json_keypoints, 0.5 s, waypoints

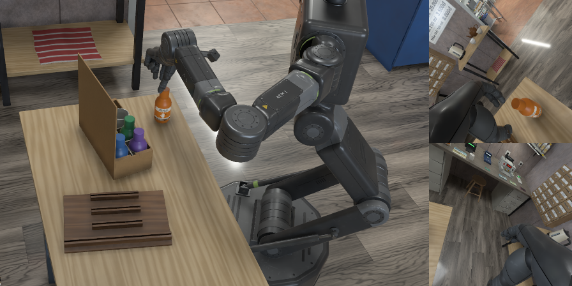R 517 -31 382, 0 0 -100, 100 0 0, 96, tips 15 -12 123, 21 106 124, 4 106 125, -13 107 122, -28 104 102. L 430 174 154, 17 6 -98, -31 95 0, 42, tips 15 -19 124, 24 -75 125, 6 -76 126, -10 -41 66, -22 -39 59. Base. Camera 238 1414 1117, 1 -73 -68, -98 -14 14
{"right": {"points": [517.2, -30.7, 502.1, 459.0, -31.2, 382.2, 575.0, -31.2, 382.0], "thumb": [14.9, -12.0, 123.1], "index": [21.1, 105.6, 124.2], "middle": [3.9, 106.3, 125.3], "ring": [-12.5, 106.7, 121.6], "little": [-28.2, 104.4, 102.2]}, "left": {"points": [409.6, 167.0, 272.0, 420.1, 203.5, 154.0, 439.3, 144.6, 153.7], "thumb": [14.7, -18.5, 124.4], "index": [24.1, -75.1, 125.2], "middle": [6.2, -75.8, 125.7], "ring": [-9.8, -40.7, 66.3], "little": [-21.8, -39.1, 59.1]}, "base": [0.0, 0.0, 0.000]}

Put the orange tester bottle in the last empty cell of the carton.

{"right": {"points": [517.4, -30.7, 501.9, 459.1, -31.2, 382.0, 575.1, -31.3, 381.8]}, "left": {"points": [397.5, 140.1, 253.9, 406.4, 176.9, 135.9, 427.9, 118.3, 135.7], "thumb": [15.1, -18.4, 124.4], "index": [24.1, -75.2, 125.1], "middle": [6.2, -75.4, 125.7], "ring": [-9.8, -40.7, 65.8], "little": [-21.2, -39.1, 59.5]}, "base": [0.1, 0.2, 0.000]}
